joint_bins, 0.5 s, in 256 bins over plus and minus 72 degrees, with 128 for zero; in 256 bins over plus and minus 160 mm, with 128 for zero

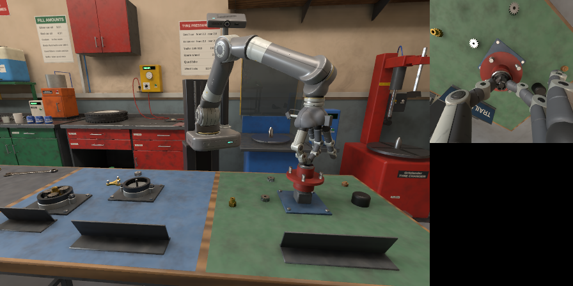R joints -1 32 21 84 -34 79 -96, 643 164 1028, 0 0 -100, -14 99 0, 19, tips 0 -22 175, 30 106 172, 0 20 177, -30 104 173. Torso joints 730. Base. Camera 1141 -370 1261, -90 34 -26, 36 93 -1

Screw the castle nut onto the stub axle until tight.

115 126 109 128 139 126 221 7 128 128 128 128 128 128 128 128 128 128 126 129 128 128 128 128
